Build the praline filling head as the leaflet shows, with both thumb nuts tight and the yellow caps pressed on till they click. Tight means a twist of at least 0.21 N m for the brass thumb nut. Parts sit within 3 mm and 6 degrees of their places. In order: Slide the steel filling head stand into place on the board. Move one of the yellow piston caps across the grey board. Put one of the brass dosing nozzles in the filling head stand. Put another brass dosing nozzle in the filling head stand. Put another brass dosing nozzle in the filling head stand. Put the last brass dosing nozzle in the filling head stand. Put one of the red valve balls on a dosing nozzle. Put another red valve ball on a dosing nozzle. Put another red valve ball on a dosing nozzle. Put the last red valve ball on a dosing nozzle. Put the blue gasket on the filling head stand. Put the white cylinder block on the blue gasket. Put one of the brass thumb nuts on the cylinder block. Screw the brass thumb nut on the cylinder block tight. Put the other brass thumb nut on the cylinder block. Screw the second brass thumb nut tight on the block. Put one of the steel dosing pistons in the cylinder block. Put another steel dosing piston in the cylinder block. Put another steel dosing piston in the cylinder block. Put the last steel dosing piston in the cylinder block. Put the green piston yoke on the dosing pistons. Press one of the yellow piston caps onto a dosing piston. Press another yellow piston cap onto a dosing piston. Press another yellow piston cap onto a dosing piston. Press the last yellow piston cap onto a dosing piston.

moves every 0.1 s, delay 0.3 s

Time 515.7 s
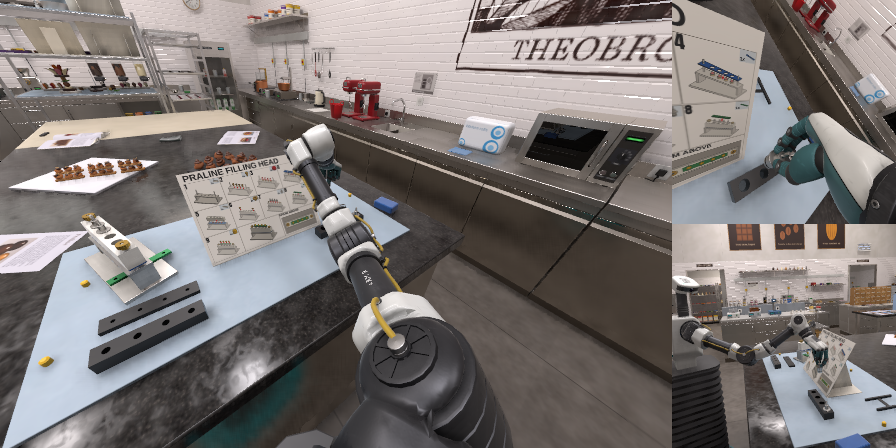C536 R492591433499600500525500597007t515534624i523555625m506557626r490541556l478541551e511584344 E442534

R457460482501506500500
R457462482500506500500
R457463482500506500500
R458466482500506500500
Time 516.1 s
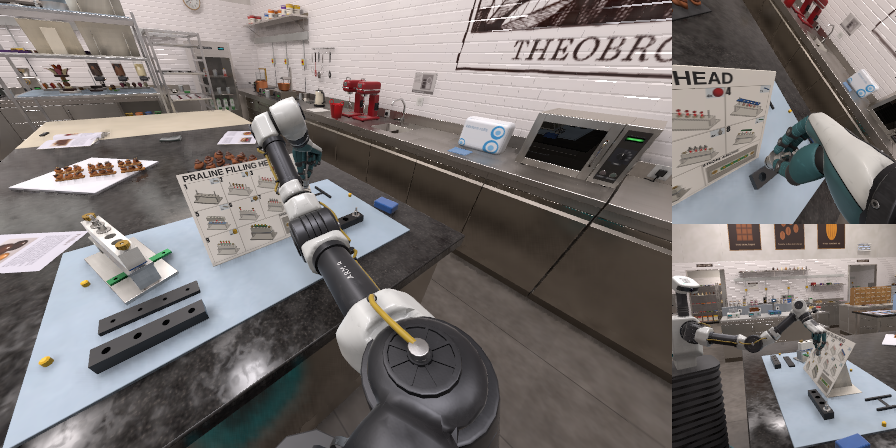C536 R473574426499600500534500594006t515534624i523555625m505557625r490543556l478542551e486569340 E442534

R461472483500505500500
R468482486500504500500
R476493489501503500500
R486500492501502500500
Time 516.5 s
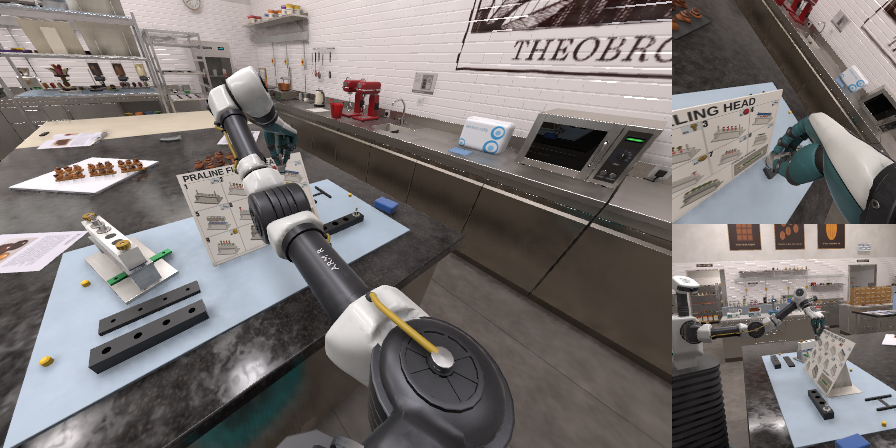C536 R458562421499600500541501591006t515534624i523555625m505557625r490543556l478542551e476554335 E442534

Rt499514496m500491496
hold
hold
R501498497
